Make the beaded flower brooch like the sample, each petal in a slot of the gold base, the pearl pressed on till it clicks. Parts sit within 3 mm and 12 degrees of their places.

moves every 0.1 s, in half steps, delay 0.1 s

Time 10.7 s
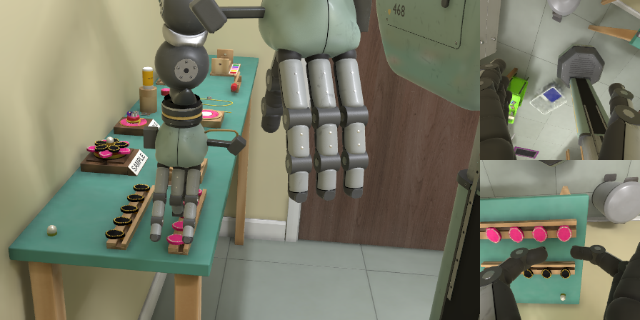C523 R482605443501600504495504400026t500476629i523602630m500520630r477602630e480488500 L514545362500600500476500597126t500576645i523426647m500426647r477426647e579447330

R497530498499504502500i500501499r500501499
R497524500
R499522502500502500500
R502516501i500502498r500502498
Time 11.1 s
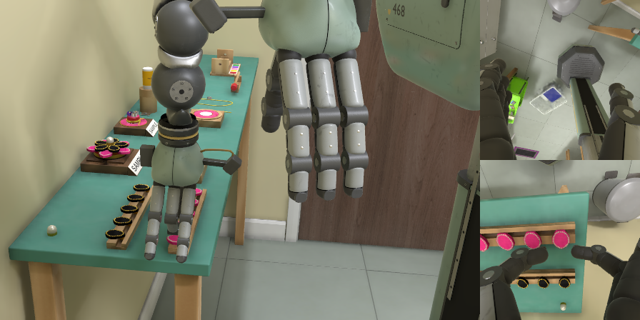C523 R481612442500600504492504400027t500477629i523601631m500521631r477601631e479494498 L514545362500600500476500597126t500576645i523426647m500426647r477426647e579447330

R502510501
R502504501
hold
hold
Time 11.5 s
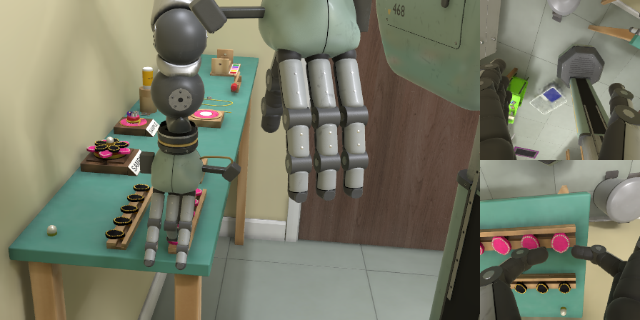C523 R481614442501600504492504400027t500477629i523601631m500521631r477601631e479496497 L514545362500600500476500597126t500576645i523426647m500426647r477426647e579447330

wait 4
R502496504
hold
hold
hold
R497504500500502500500e500500493
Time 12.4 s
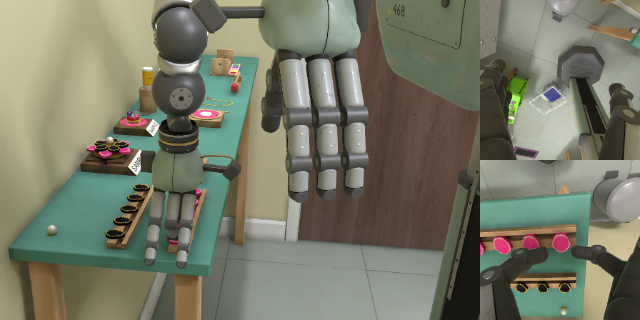C523 R481614442501600504492504400027t500477629i523601631m500521631r477601631e479496498 L514545362500600500476500597126t500576645i523426647m500426647r477426647e579447330

R493510500
R494512501500502500500
R500512503
R503512502
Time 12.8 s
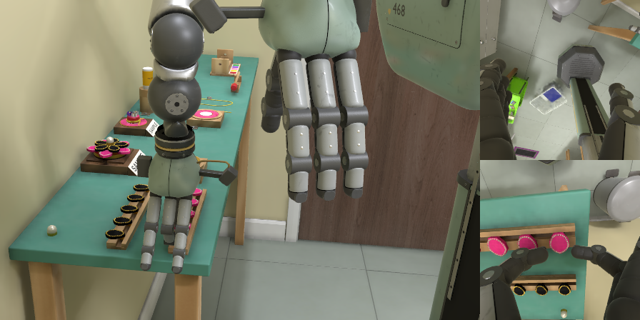C523 R480616442501600504491504401027t500477629i523601631m500521631r477601631e479496496 L514545362500600500476500597126t500576645i523426647m500426647r477426647e579446330

R503512502
R502508504
R500504503
R502502501
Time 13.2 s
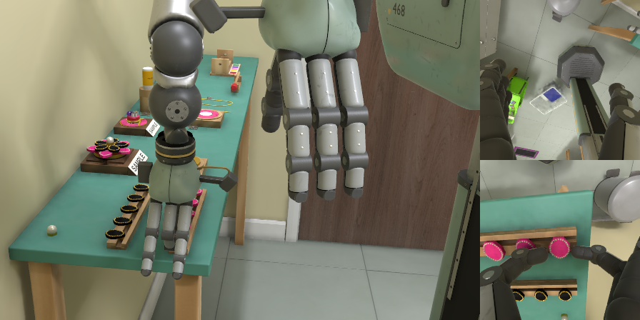C523 R480618442501600504491504401027t500477629i523601631m500521631r477601631e478498496 L514545362500600500476500597126t500576645i523426647m500426647r477426647e579446330

hold
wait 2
Rt500504500i500502498m500497500r500502498
Rt500505500m500495500
Rm500495500
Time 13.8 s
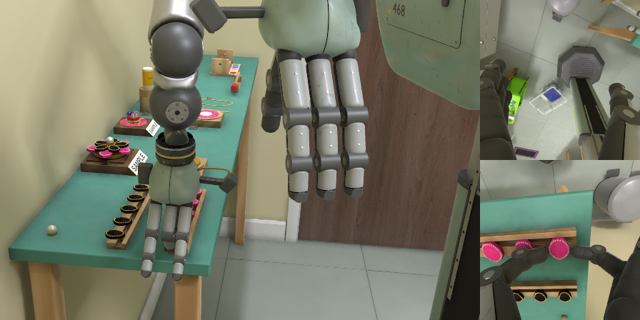C523 R480618442501600504491504401026t500477629i523601631m500521631r477601631e478499496 L514545362500600500476500597126t500576645i523426647m500426647r477426647e579446330

Rt500501500i500502498m500498500r500502498
Rt500500499i500501499m500497498r500501499
Rt500501498i500498501m500496497r500498501
Rt500502499i500497503m500495498r500497503
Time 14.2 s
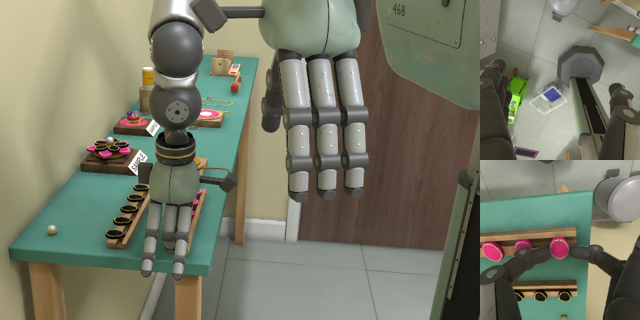C523 R480618442501600504491504401021t500480629i523600632m500518631r477600632e478499496 L514545362500600500476500597126t500576645i523426647m500426647r477426647e579446330

Rt500503499i500497503m500496499r500497503
Ri500498501r500498501
Ri500498502r500498502
hold
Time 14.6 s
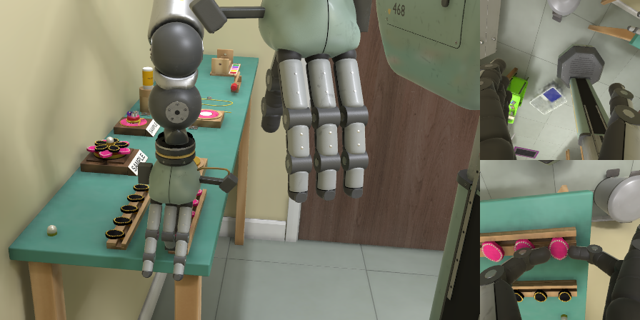C523 R480618442501600504491504401020t500480629i523595636m500517630r477595636e478499496 L514545362500600500476500597126t500576645i523426647m500426647r477426647e579446330

R502490504
R501474506
R497458523499498502500
R494448551499494502500t500503499i500499501r500499501e504452551
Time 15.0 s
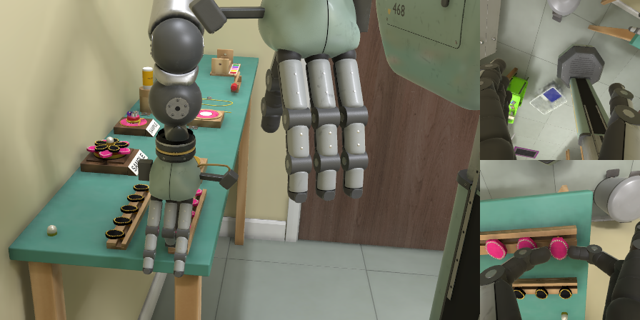C523 R480616442501600504491504401019t500480629i523594637m500516630r477594637e478497497 L514545362500600500476500597126t500576645i523426647m500426647r477426647e579446330

R490450578499492502500
R488460594499490502500e508476595
R487472606502488501500e511500614
R486480607500488500500e518518625
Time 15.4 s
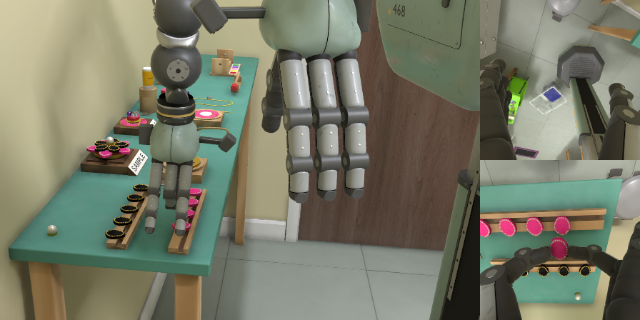C523 R478606456499600503496503400019t500480629i523593637m500516630r477593637e480488513 L514545362500600500476500597126t500576645i523426647m500426647r477426647e579447330

R486486607499488502500e527526622
R486492607500488503500e536522614
R487496606500488503500e544520607
R485500605499486502500e550528599
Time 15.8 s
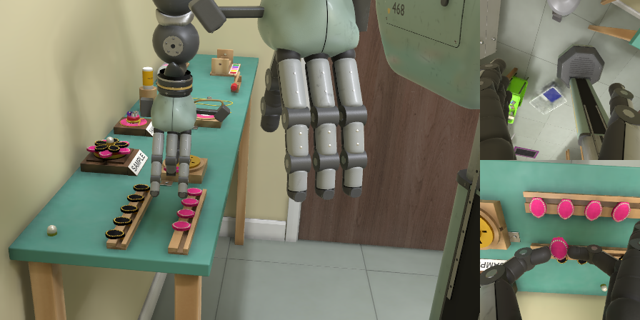C523 R474603480497600502506503400019t500480629i523593637m500516630r477593637e486493540 L514545363500600500476500597126t500576645i523426647m500426647r477426647e579447330

R486504603500488500500e553526591
R488512601502488501500e553522576
R488516584500490503500e548522562
R492520567499492502500e541528549
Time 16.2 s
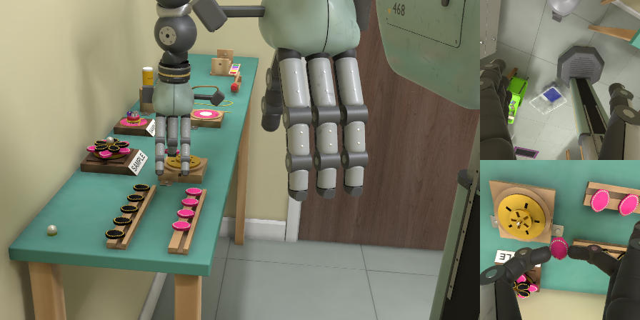C523 R470604502496600501515502401018t500480629i523593637m500516630r477593637e498498561 L514545363500600500476500597126t500576645i523426647m500426647r477426647e579447330

R495524546500494500500e525524530
R499526524
R501518506
hold
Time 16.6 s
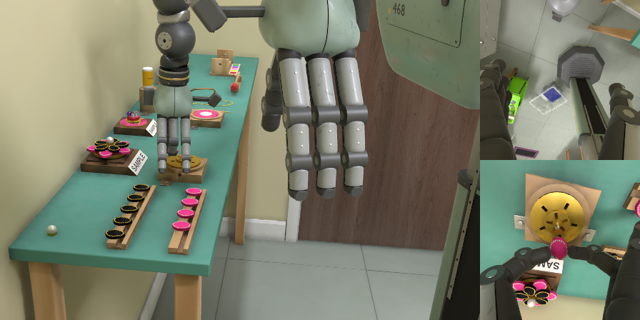C523 R469610513496600501519501402018t500480629i523593637m500516630r477593637e504503568 L514545363500600500476501597126t500576645i523426647m500426647r477426647e578447330

hold
hold
hold
hold
hold
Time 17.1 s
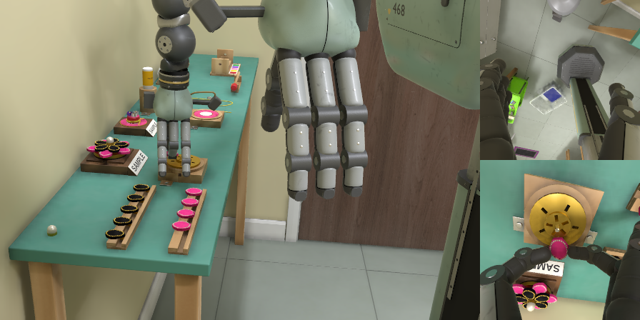C523 R469611513496600501519502402018t500480629i523593637m500516630r477593637e504503568 L514545363500600500476501597126t500576645i523426647m500426647r477426647e578446330

R501498496
hold
hold
Rt500503498i500501499m500497500r500501499
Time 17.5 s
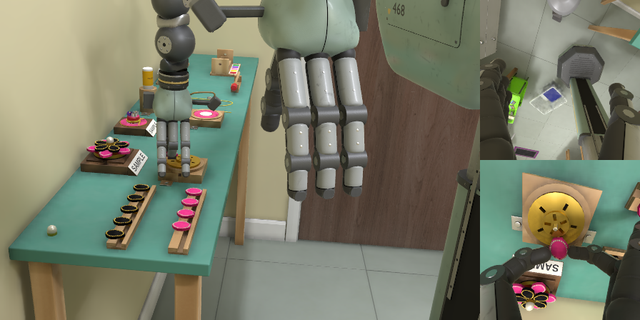C523 R469611512496600501519502402018t500480629i523593637m500516630r477593637e504503568 L514545363500600500476500597126t500576645i523426647m500426647r477426647e578446330

hold
hold
R498500499
R494502498500502500500t500503498m500495498
